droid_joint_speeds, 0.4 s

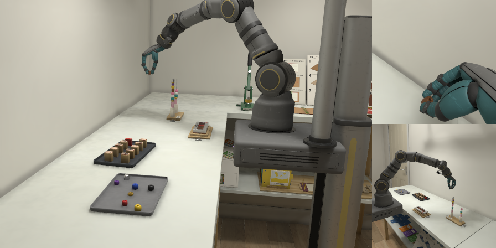R joints 25 28 -19 79 36 46 -47, 524 -291 1013, 0 1 -100, 98 -19 -1, 5, tips 13 30 105, 21 48 106, 5 47 105. Torso joints 517. Base. Camera 181 1262 1174, 12 -97 -23, -99 -13 3

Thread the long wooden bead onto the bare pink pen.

[0.46, 0.33, -0.05, -0.49, 0.13, 0.22, -0.09, 1.00, 0.000, 0.000, 0.000, 0.000, 0.000, 0.000, 0.000, 0.000, 0.000, 0.000, 0.000, 0.000, 0.000]
